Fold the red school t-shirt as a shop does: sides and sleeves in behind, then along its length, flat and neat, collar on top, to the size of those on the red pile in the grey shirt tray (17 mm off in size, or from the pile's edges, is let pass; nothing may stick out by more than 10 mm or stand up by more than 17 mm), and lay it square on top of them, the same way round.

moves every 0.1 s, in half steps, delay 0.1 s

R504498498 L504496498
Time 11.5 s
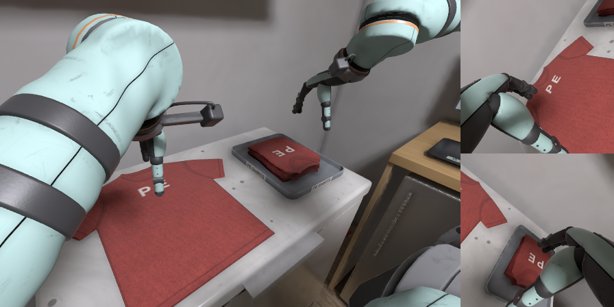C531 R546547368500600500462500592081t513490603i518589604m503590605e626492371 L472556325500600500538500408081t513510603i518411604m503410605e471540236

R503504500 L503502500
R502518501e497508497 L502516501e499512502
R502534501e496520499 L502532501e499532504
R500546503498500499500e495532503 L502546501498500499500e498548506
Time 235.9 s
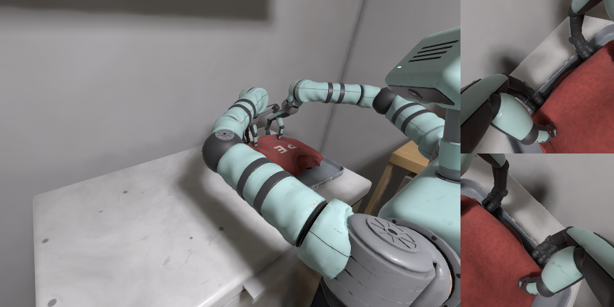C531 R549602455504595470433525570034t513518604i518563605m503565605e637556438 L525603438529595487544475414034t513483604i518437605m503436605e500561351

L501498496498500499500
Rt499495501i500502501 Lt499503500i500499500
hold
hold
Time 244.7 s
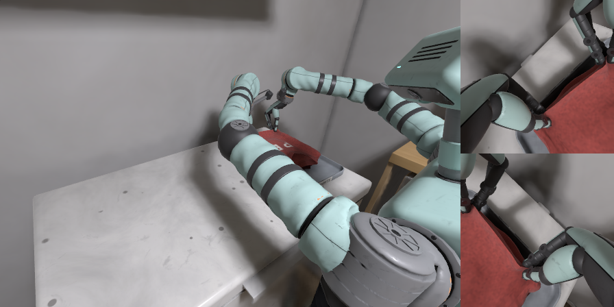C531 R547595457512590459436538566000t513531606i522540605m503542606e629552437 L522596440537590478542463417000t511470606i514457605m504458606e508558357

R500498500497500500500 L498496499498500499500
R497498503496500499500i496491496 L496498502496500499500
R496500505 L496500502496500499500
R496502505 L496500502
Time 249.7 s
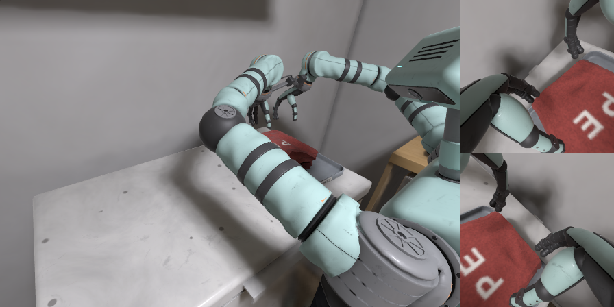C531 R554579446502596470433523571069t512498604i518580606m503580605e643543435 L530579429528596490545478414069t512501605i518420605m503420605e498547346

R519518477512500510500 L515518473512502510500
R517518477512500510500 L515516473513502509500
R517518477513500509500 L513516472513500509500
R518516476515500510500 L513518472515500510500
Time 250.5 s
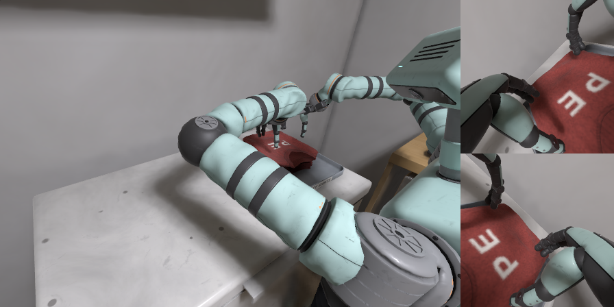C531 R561588438487599491432498573069t512498604i518580606m503580605e657546435 L536588419513599510546503411069t512501605i518420605m503420605e491549339

R504530493503500503500 L502530494503500503500
R501534496 L501532496
R500532497 L501530496
R500528497 L501528496
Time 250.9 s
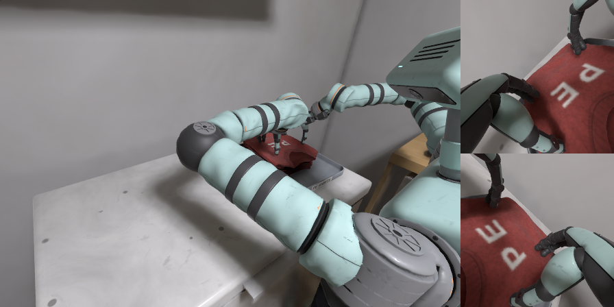C531 R562594437485599494432495573069t512498604i518580606m503580605e659549435 L537594418510599513546506411069t512501605i518420605m503420605e490552339

R501522496 L500522497
R503518497 L501518498
R501514498 L501514498
R500510497 L500510497
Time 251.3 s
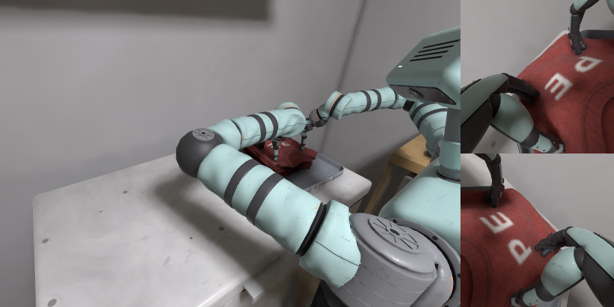C531 R562600437485599494432495573069t512499605i518580606m503580605e659552436 L537600418511599512546506411069t512501605i518420605m503420605e489556339

R498506499 L500506497
R500504500
hold
Rm500501500
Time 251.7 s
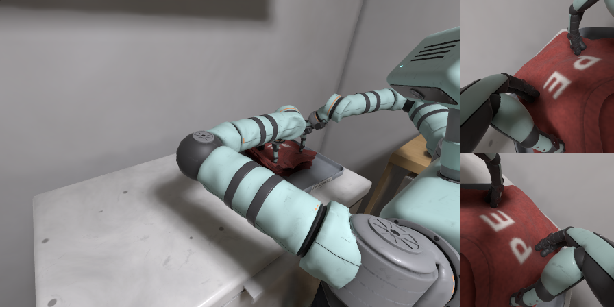C531 R562602437485599494432495573069t513499605i518580606m503580605e658553436 L537601418510599512546506411069t513501605i518420605m504420605e489557339

Rt500499500
hold
Lt500501500
Rt500499500 Li499500500
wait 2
R501500496 L501500496m500499500
R502500494m500501500 L502500494
R502500494 L504500493
R504498493 L505500491
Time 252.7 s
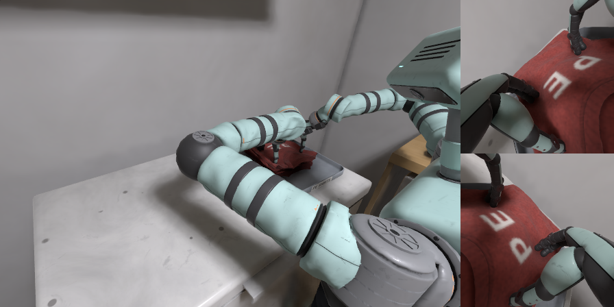C531 R562602437485599493432495573069t513498605i518580605m504580605e658553436 L537601418511599512546506411070t513502605i517420605m504420605e489557339

R506498492i499501499 L506500490
R506500490 L508500488i501501499
R508500488i499500500 L509500487
R508498488t500498499i500500501 L509500487i501501500
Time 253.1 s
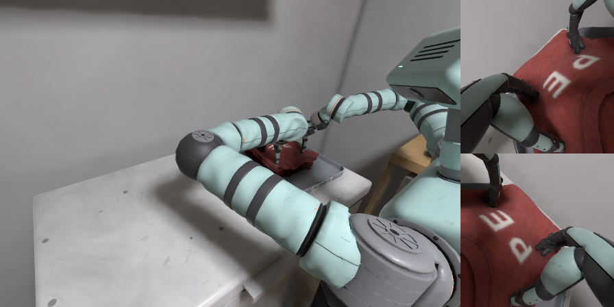C531 R563602435485599494432495573069t513499605i517581605m504581605e659552436 L538601416511599512546506411069t513501605i517420605m504419605e489556339

R506498490 L508500488t499502499
R505500491 L508500488i500500501m499501500
R505500491 L508500488
R505500491 L506500490
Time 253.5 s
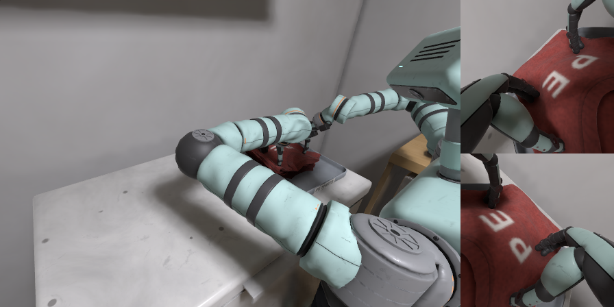C531 R565601434485599494432494573070t513499604i517581606m504581605e660552436 L540601414511599513546506412068t513500604i518420605m503419605e489556339

Ri501500499m499499500 L505500494
R503500497 L504500495t500503500
R503496497 L501496496m500501501
R501490498t500499500 L500492497i500499500
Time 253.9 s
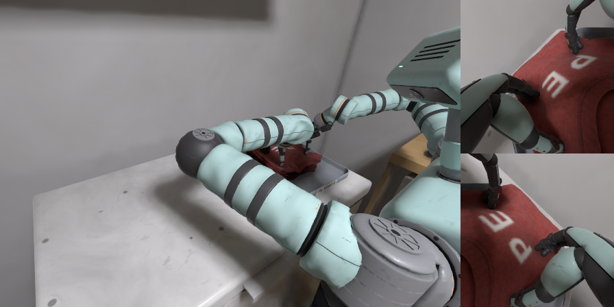C531 R565602433485599494432495573070t513498604i518580605m503580605e661552435 L541601413511599512546506412069t512501604i518420606m503419605e489555339

R500484497m500500501 L500486497m501502501
R500478497 L501478496
R501468496t500499501 L503468497m501501500
R503462497t500500501 L501462498i500501500
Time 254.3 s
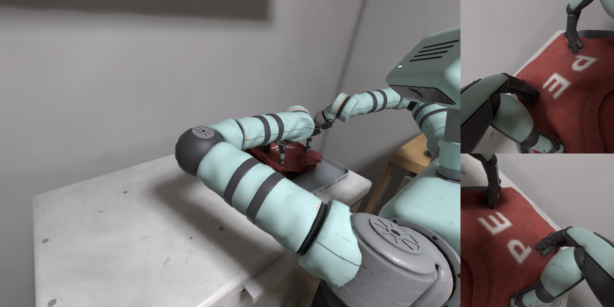C531 R565599433485599493432495573070t513498604i518581605m503580606e661551435 L541599413511599512546506411070t512503604i518419606m503420606e489554338

R501458498t500501500e500478494 L500458497t500499500m500499499e501490498
R500458497 L500458497e504474495
R498464496498500499500 L501466498498500499500e505474497
R501470496495500496500m500500499 L503470500495500496500
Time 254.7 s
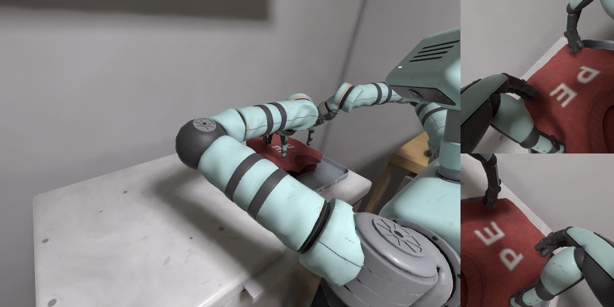C531 R566591433485599494432495573070t513498605i518581605m503580606e662546434 L541590413511599512546506411070t513502604i518420606m504420605e490548337

R502466494491500492500 L504468501491500492500
R501458493488500490500 L507460501487500491500
R501456490488498490500 L507456501487500491500
R502458488487498491500 L507458498488500490500
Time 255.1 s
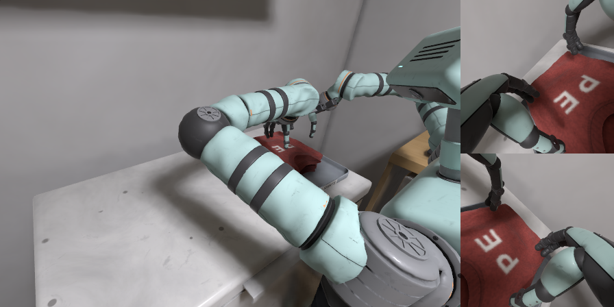C531 R566582431491599486432504573070t513498604i518581605m503580605e660541433 L542582413516599504546496411069t513502604i518420606m504420605e493542338

R503460490485500490500 L507462498486498488500
R503462490486500488500 L504464498485500490500
R503466490488500490500 L504466495487500491500
R505470488488500490500 L506468492488500490500
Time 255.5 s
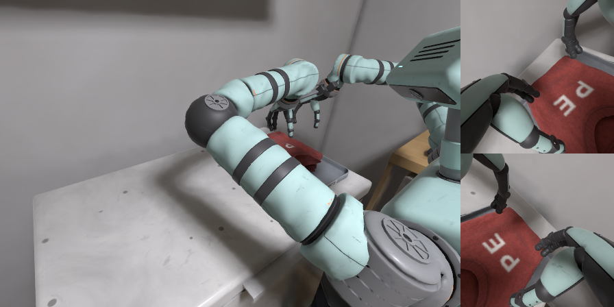C531 R567575429498597477432516572070t513498604i518581605m503580605e658538432 L544575413523597495546485412069t513502604i518420606m504420605e495539339

R508472488487500491500 L506472490488500490500
R506474490487500491500 L506474487487500491500
R505480491489500491500 L505480488490500494500
R504488493494500495500 L504488493494500495500
